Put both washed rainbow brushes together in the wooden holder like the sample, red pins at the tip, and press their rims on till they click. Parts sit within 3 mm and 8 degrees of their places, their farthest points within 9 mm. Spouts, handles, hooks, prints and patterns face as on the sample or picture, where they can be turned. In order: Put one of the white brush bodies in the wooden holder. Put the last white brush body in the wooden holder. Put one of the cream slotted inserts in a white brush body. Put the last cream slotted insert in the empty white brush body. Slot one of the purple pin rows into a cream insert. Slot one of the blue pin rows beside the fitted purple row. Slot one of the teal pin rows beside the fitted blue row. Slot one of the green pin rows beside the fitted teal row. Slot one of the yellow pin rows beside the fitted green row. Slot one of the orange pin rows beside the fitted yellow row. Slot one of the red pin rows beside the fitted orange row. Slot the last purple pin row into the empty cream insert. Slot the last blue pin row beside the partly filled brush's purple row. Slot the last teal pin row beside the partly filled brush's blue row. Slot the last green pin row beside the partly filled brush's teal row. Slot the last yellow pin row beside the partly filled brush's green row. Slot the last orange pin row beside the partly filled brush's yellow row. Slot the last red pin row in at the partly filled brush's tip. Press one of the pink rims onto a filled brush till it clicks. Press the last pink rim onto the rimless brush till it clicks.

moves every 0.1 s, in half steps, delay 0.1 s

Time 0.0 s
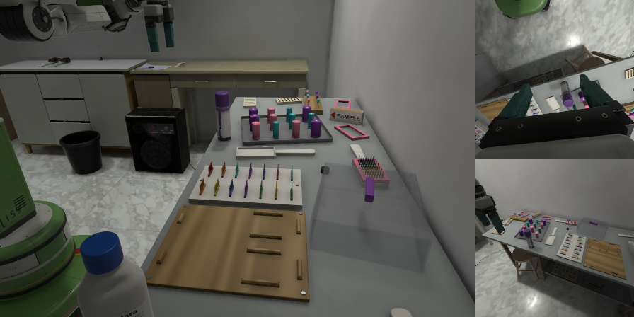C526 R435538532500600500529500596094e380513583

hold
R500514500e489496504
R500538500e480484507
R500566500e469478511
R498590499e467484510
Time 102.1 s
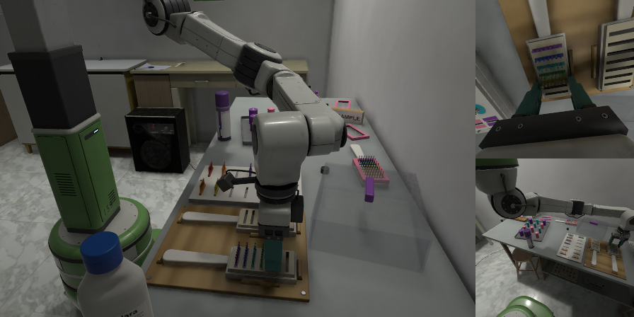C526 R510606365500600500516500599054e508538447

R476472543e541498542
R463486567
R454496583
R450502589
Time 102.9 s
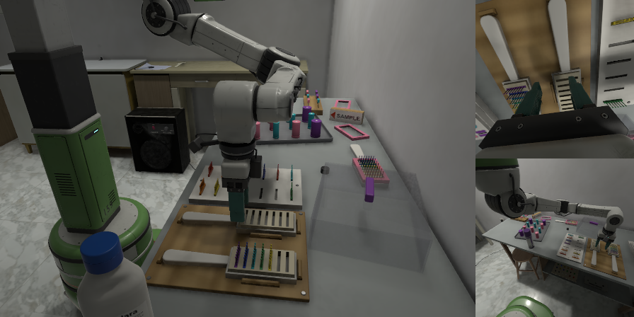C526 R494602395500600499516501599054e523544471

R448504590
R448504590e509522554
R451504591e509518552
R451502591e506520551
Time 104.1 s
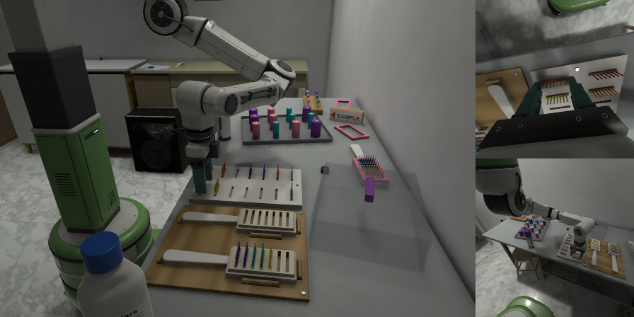C526 R472611434500600500516500599054e525557498

hold
R500500500500500500485
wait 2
R500498500
hold
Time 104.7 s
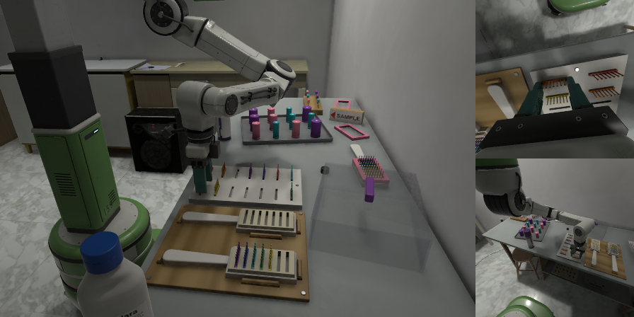C526 R472611434500600500516500599042e525557498

hold
hold
R500500500500500500496
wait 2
R500484500
R500468500
R504448492e516468479
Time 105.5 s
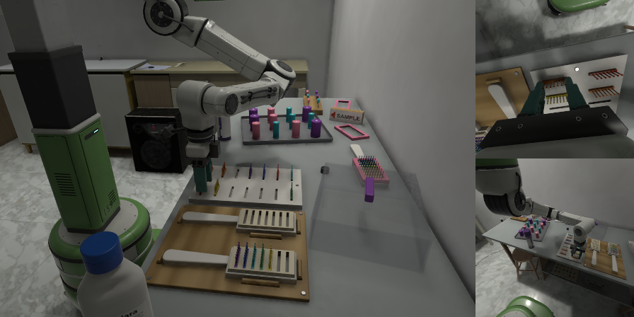C526 R472610434500600500516500599042e525557498

R513440478e525440465
R532454448e520440456
R547474421e507460455
R553490408e497476452
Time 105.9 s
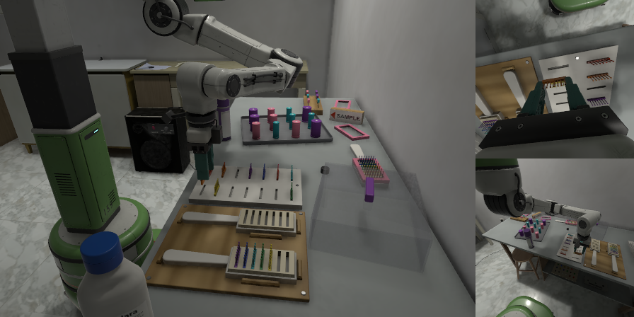C526 R475599429500600500516500599042e529547491

R556496404e495478451
R556498404
R557498406
R557498406
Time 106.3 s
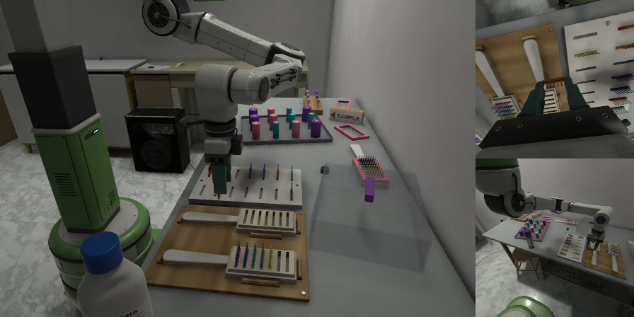C526 R487598409499600501516499599042e528542480

R558498404
R556498404e476472434
R557498406e470474432
R559498406e461482429
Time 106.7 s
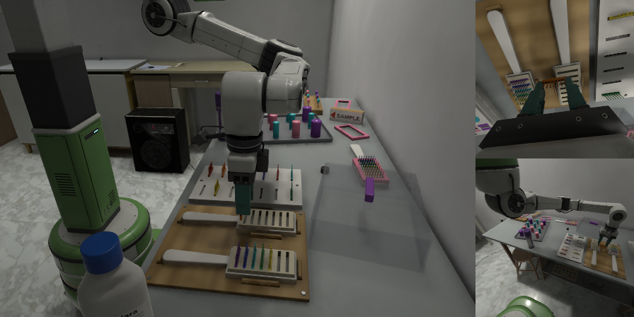C526 R499597388499600501516499599042e523538467

R558502408
R549510420
R538522437
R523534464
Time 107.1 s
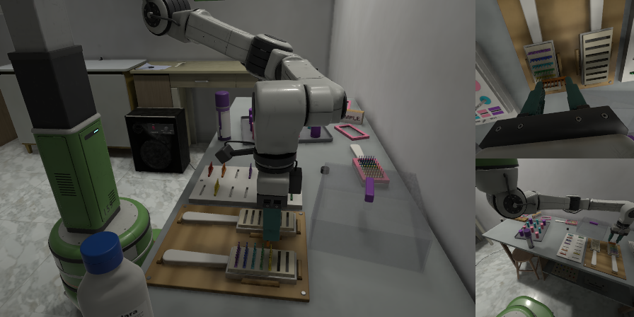C526 R511598368499600501516500599042e511533448

R508536488
R503526501499500498500
R501510502
hold
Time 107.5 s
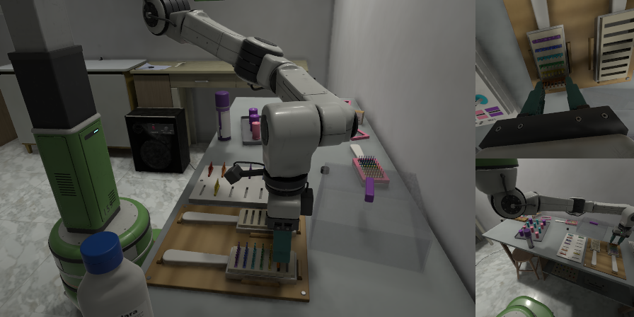C526 R513604365500600500515500599042e508535446

hold
R500502500
R500504500
R500508500
R500508500
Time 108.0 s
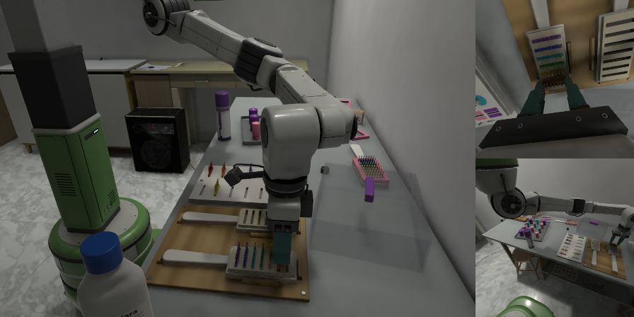C526 R513604364500600500515500599042e508535446

R500506500
hold
hold
hold
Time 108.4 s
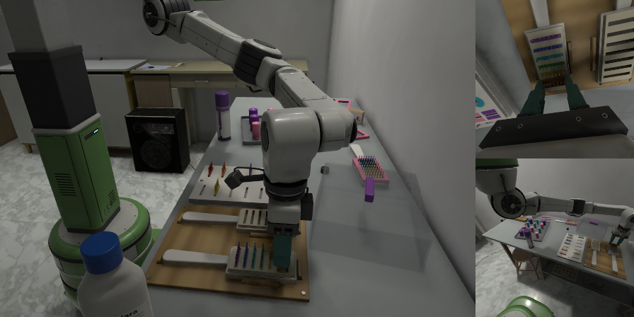C526 R514606364500600500515500599042e507536446

R500508500500500500512
R500518500
R498514501
hold
hold
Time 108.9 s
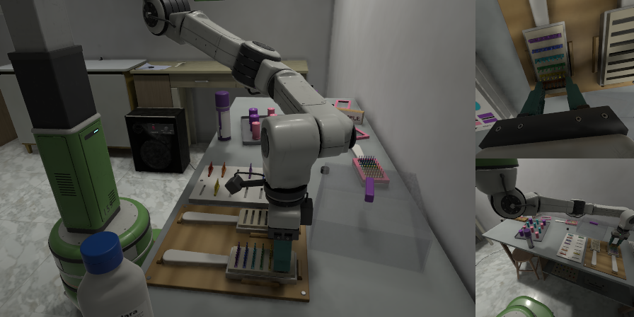C526 R514608364500600500515500599042e507537446

R501500502
hold
hold
hold
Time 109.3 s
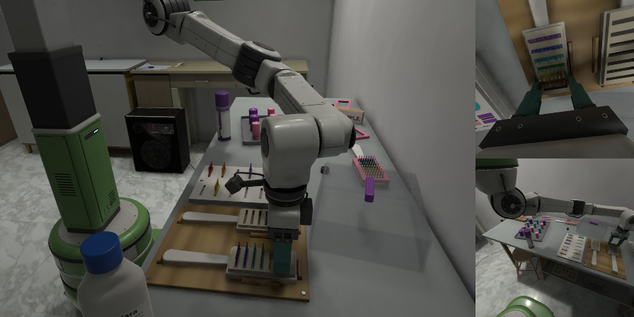C526 R514608365500600500515500599054e507537446

R500482500
R500466504
R503462526
R506472555e554500559
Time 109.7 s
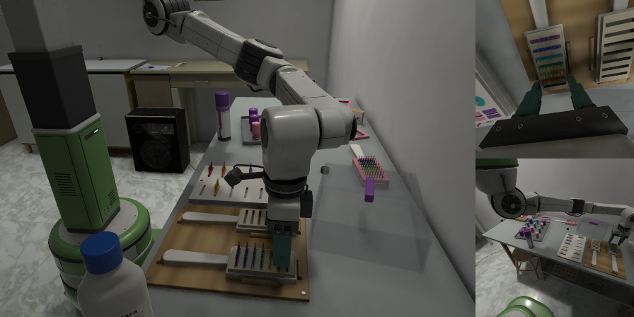C526 R513604365500600500516500599054e508536447

R510486584e566510586
R510496603e565518600
R513502610e557524607
R511504611e546524607
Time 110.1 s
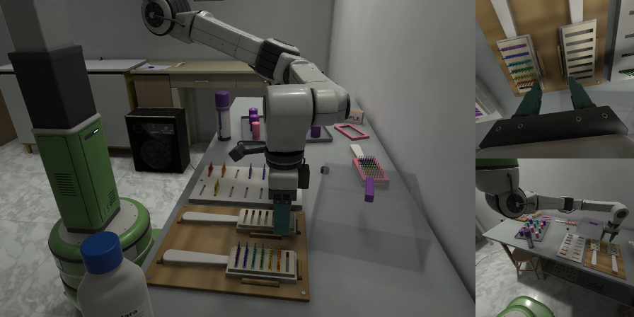C526 R516601384500600500516500599054e521538464

R511504611e538520608
R511502611e531516606
R513502610e524514606
R513504610e517514609
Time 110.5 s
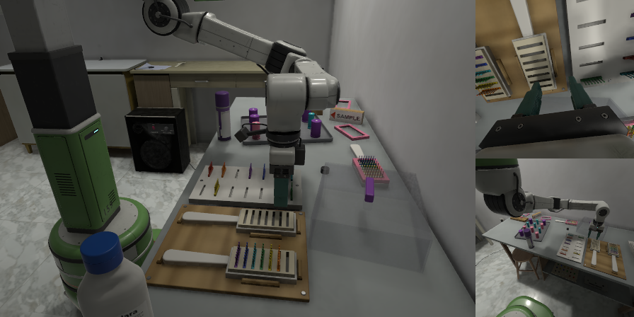C526 R518602408500600500516500599054e530542487

R511504611e511510609
R511504611e504508609
R513504610e496508610
R513504608e489504609
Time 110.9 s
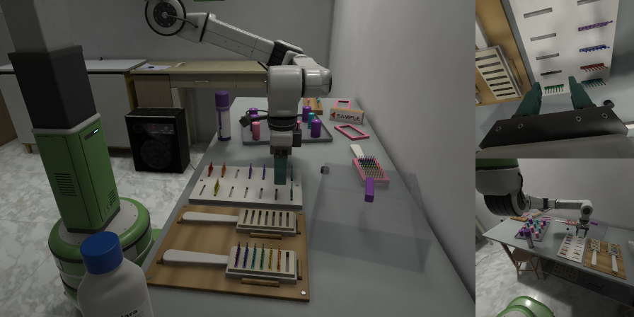C526 R521603431500600500515500599054e532544510

R510514595e484506595
R508526574e483508575
R505534541
R501536515
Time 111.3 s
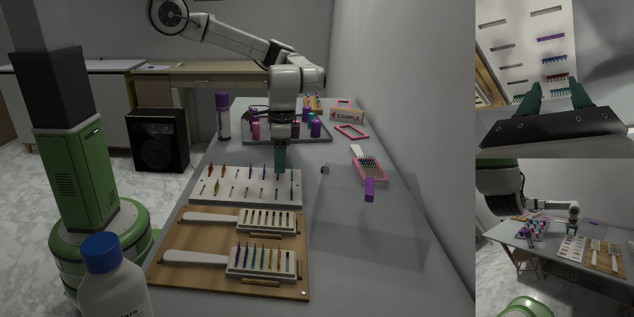C526 R523607449500600500515500599054e529546531

R501526502
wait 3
R500498500500500500485
hold
R500500500
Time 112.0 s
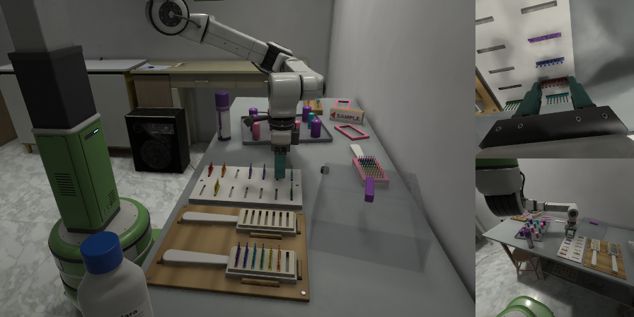C526 R523611450500600500516500599054e528548533

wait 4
R500500500500500500496
hold
hold
R498484501
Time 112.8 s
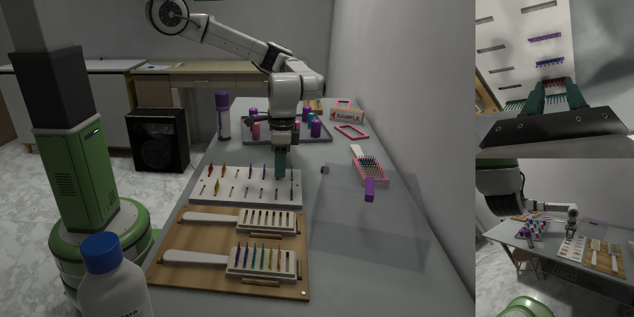C526 R523611450500600500516500599042e528549533

R500468500
R499450492
R499440479
R495452446e523474442
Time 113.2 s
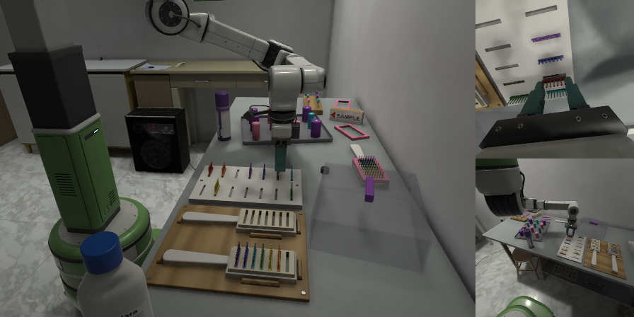C526 R523605450500600500515500599042e529546532

R494474415e523480413
R492490398
R494496398
R492498398
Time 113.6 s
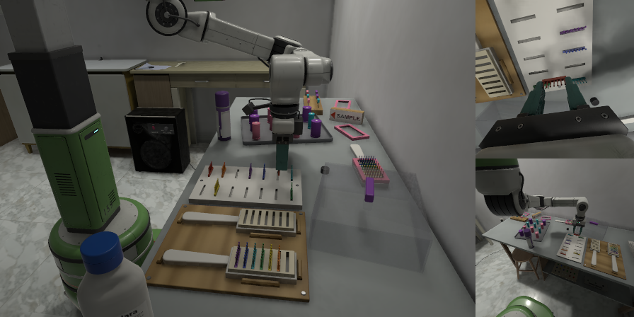C526 R522598431499600501516499599042e533542510

R493498396e497488399
R493498396e490484399
R493498396e484484399
R494498398
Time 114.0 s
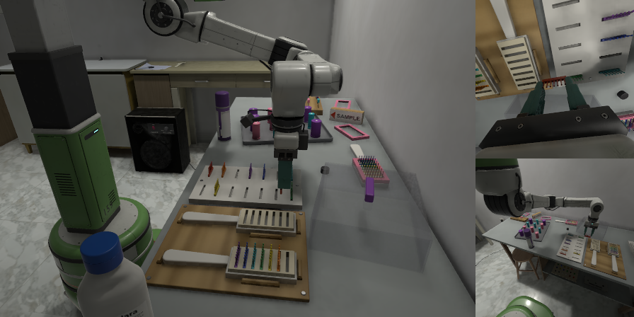C526 R521597412500600501515499599042e532540493

R494498398
R494496398
R491498397
R493498396e450472399
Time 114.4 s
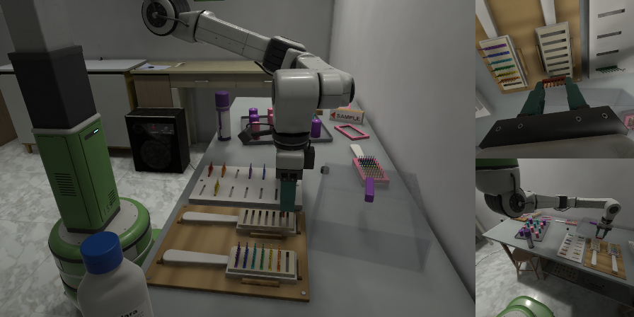C526 R519597389499600501516499599042e526537472

R495500400
R496508414
R496522433
R501532463
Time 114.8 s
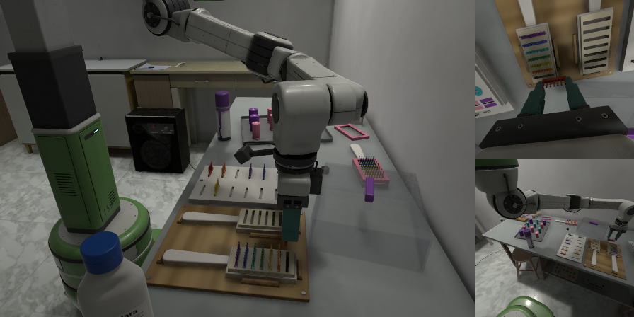C526 R517598367499600501516499599042e510532447

R502534489
R503524501
hold
hold
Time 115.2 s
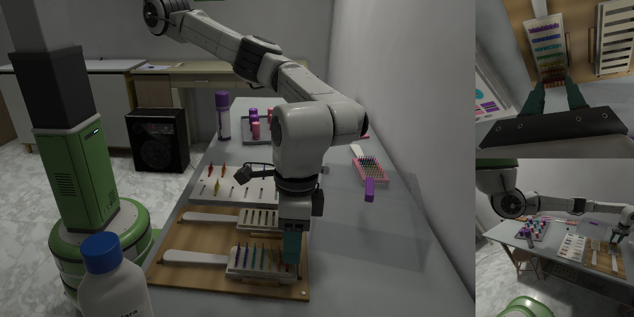C526 R517604364500600500516500599042e507534445

hold
R502502499
R502506499
R500508500
R501508502
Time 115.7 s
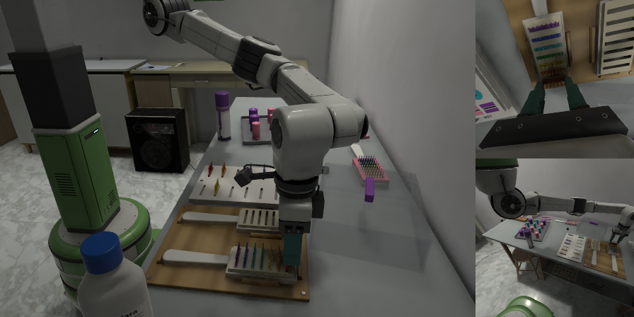C526 R518605364500600500516500599042e507534445

hold
R500502500
hold
hold
R500508500500500500512
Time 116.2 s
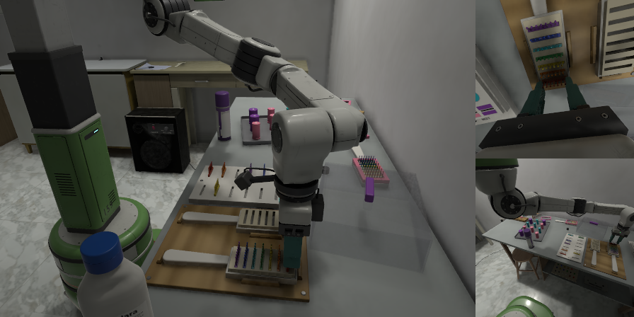C526 R518606364500600500516500599042e507535445

R500516500
R500514500
hold
hold
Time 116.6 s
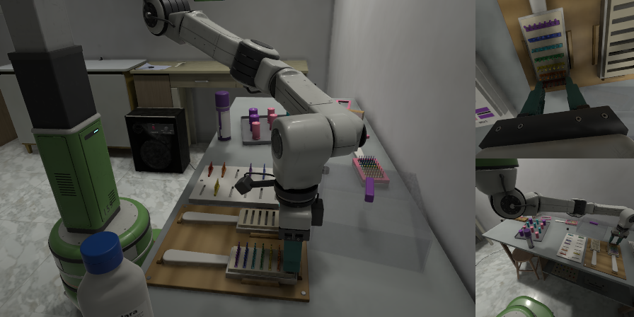C526 R518608364500600500515500599042e506536444

hold
hold
hold
R500482500
R500466504
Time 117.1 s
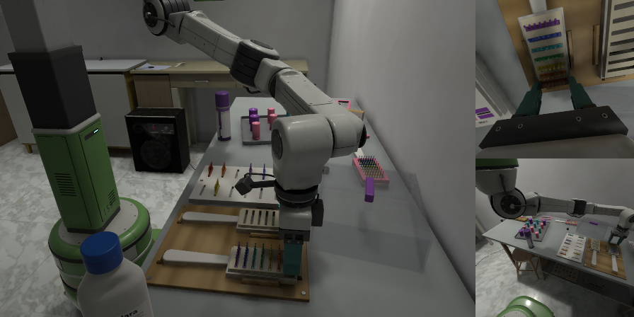C526 R518608364500600500516500599054e506536444

R496462525
R491472550
R488486577e564512581
R485496593e565516593
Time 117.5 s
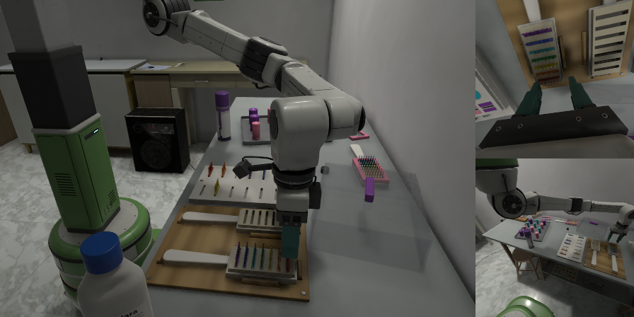C526 R517602369500600500515500599054e513536451

R484502602
R483502604
R483502604
R483504604e530518593
